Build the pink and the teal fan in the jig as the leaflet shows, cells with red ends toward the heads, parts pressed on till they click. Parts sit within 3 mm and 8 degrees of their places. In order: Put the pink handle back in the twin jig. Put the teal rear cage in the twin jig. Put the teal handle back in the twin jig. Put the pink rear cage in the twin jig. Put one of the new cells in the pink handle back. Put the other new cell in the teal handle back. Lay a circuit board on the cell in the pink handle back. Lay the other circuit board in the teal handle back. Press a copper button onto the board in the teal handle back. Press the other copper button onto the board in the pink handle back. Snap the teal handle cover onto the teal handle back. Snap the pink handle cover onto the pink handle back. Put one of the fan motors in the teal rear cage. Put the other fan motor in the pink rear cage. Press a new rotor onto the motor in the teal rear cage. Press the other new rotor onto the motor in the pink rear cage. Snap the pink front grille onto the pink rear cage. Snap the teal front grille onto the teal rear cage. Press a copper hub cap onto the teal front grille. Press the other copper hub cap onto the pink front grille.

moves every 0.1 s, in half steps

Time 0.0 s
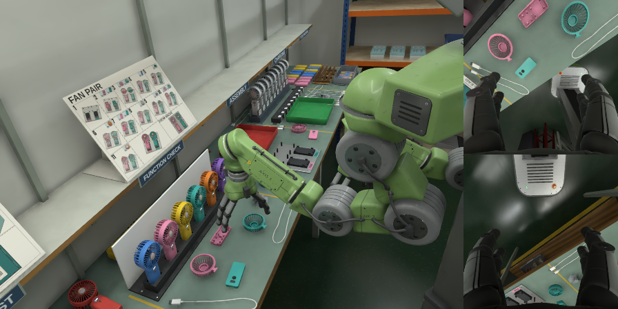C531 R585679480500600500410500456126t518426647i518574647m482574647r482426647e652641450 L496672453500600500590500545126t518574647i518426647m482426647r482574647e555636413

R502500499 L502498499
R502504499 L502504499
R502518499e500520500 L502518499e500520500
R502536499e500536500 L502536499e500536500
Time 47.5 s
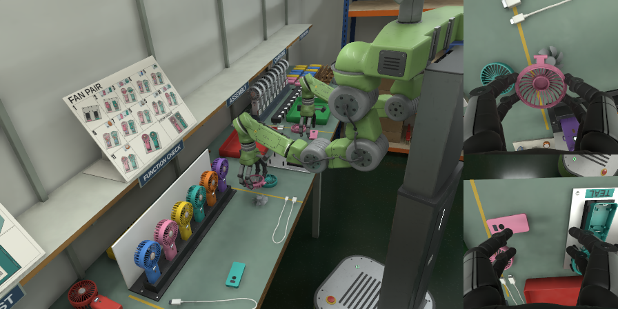C531 R583706649500600500458500409090t519447647i518554646m482553646r482447647e628651587 L508703547507600493438499422069t519543646i518458646m482459646r482543646e563653501

R569532539502500499500 L565500626502474499500
R544522523 L565498624502474499500
R521510509 L566496622502476500500
L568496623503478503500
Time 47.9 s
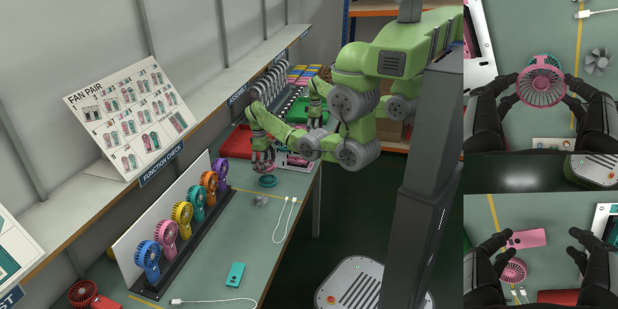C531 R591710654500600501458501409090t519447647i518554646m482553646r482447647e632654588 L521703572508600495452499412069t519543646i518458646m482459646r482543646e562649512

L567498625505480505500
R500498498 L566500622507484506500
L561502615506490508500
L555506599506498508500i501545486m501545485r501452484
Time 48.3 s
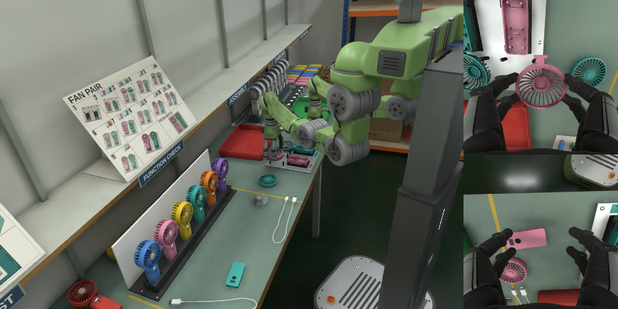C531 R591710654501600501458501409090t519447647i518554646m482553646r482447647e632654588 L534703596503600498460499408069t519543646i518458646m482459646r482543646e564645526

L540508573506504508500i501545486m501545485r501452484
L526506547505506505500i501545486m501545485r501452484
L511502521i501545486m501545485r501452484
L504500507i501545486m501545485r501452484
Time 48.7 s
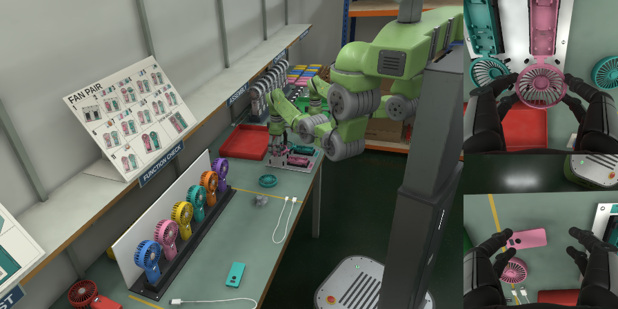C531 R591710654501600501458501409090t519447647i518554646m482553646r482447647e632654588 L538704605500600499458500409069t519543646i518458646m482459646r482543646e565644533

L500500498502500500500i501545486m501545485r501452484
Li501545486m501545485r501452484
L501500496i501545486m501545485r501452484
L501510496500504500500i501545486m501545485r501452484
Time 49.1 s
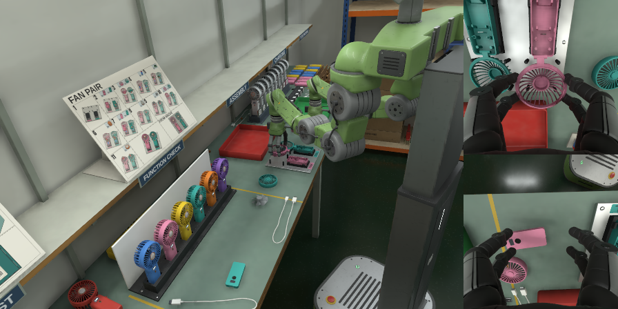C531 R591710654501600501458501409090t519447647i518554646m482553646r482447647e632654588 L538705605500600500457500410069t519543646i518458646m482459646r482543646e566644533

L499522494500508500500i501545486m501545485r501452484
L499528496i501545486m501545485r501452484
L499528496502504500500i502545486m502545485r501452484e500522500
L500528498i502545486m502545485r502452484
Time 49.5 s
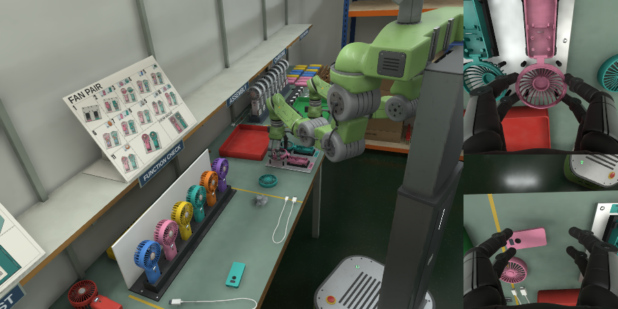C531 R591711654501600501458501409090t519447647i518554646m482553646r482447647e632654588 L538711605500600500454500411069t519543646i518458646m482459646r482543646e566647532

L501530496i502545486m502545485r502452484
L501526496i502545486m502545485r502452484
L501526494i502545486m502545485r502452484
L502526492t499472494i502545485m502545485r502452484
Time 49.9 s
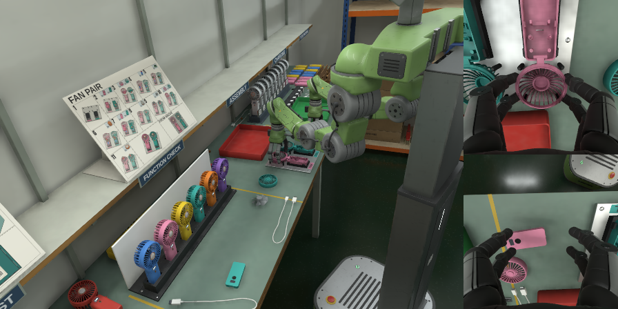C531 R592710654501600501458501409090t519447647i518554646m482553646r482447647e632654588 L538714605500600501453501411068t519543646i518458646m482459646r482542646e566650532

L502534490498500500500i502545486m502545486r502452485
L502534490i500544486m500544486r500453485
hold
L502532490t499473495i500543487m500543487r500455486
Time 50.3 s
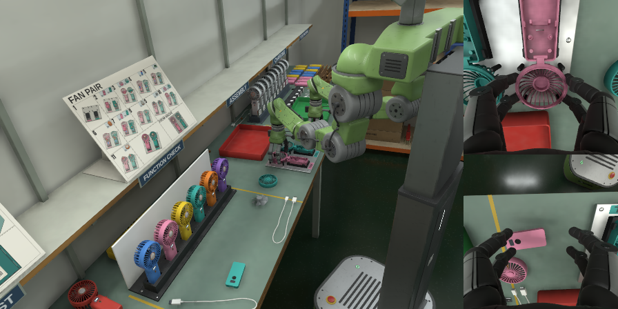C531 R592710654501600501458501409090t519447647i518554646m482553646r482447647e632654588 L538715605499600501453501412068t519543646i518459646m482459646r482542646e566650532

Lt499474495i500542488m500542488r500455487
R498500500 L502528490t499480497i500532493m500532493r500465492
L501514494t500493499i500511499m500511499r500488499
L499502496t500501500i500500501m500500501r500500501
L499498498t500501500i500499500m500499500r500501500
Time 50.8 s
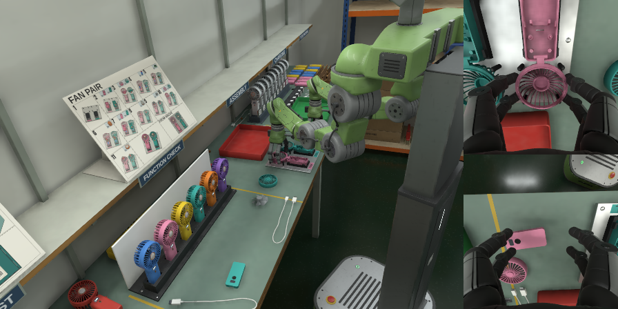C531 R591711654501600501458501409090t519447647i518554646m482553646r482447647e632654588 L538715605500600500453500412072t519545646i518457646m482457646r482544646e566650532

Lt500501500i500499500m500499500r500501500
L501498496t500502500i500499500m500498500r500501500
Lt500505500i500495500m500494500r500505500
Lt499509500i500490500m500488500r500510500
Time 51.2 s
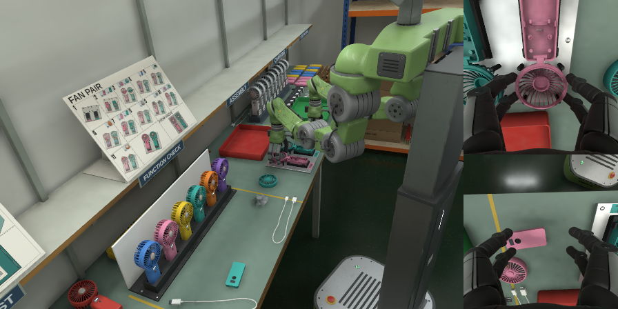C531 R591710654501600501458501409090t519447647i518554646m482553646r482447647e632654588 L538715605500600500453500412079t519549646i518454646m482454646r482547646e566649532

L500496498t499506500i500490500m500491500r500508500
L500486498i500495500m500495500r500504500
L499472498
L486466497499504496500t500500501
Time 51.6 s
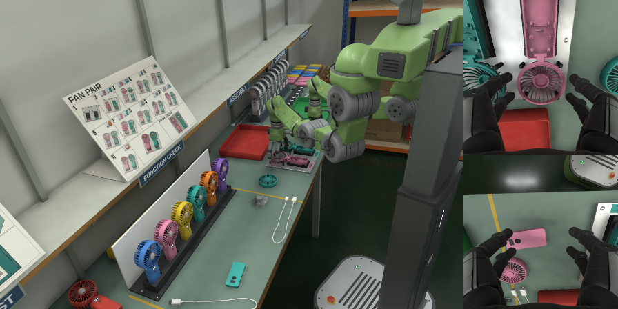C531 R591711654501600501458501409090t519447647i518554646m482553646r482447647e632654588 L538711605500600500453500412091t519553646i518446646m482447646r482553646e566648532

L467464499496508493500t500493500i500504500m500504500r500496500
L434470499493516488500t500487500i500509500m500509500r500491500
L403476500494522490500t500488500i500513500m500513500r500487500
L384484497503524503500i500513500m500513500r500487500
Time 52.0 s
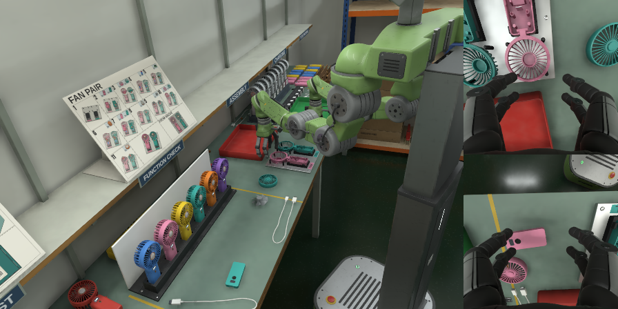C531 R591711654501600501458501409090t519447647i518554646m482553646r482447647e632654588 L523706605506600496443500418070t519542646i518456646m482456646r482544646e557641538

L378492494517522523500t500497500i500512500m500512500r500487500
L377500490535514543500t500497500i500512500m500512500r500488500
L378504486546502558500t500495500i500512500m500512500r500488500
L378504484545486562500t500490500i500512500m500512500r500488500
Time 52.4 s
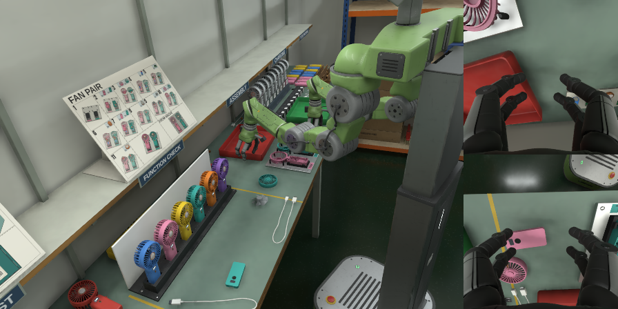C531 R591710654501600501458501409090t519447647i518554646m482553646r482447647e632654588 L497706604477595519438501422051t519537646i518470646m482470646r482530646e554650530

L376502487537474554500t500488500i500512500m500512500r500488500
L372504493524468537500t500488500i500504500m500505500r500496500
L373506499513468522500t500489500i500504500m500505500r500496500
L385508502506478508500t500498500i500505499m500505499r500495499
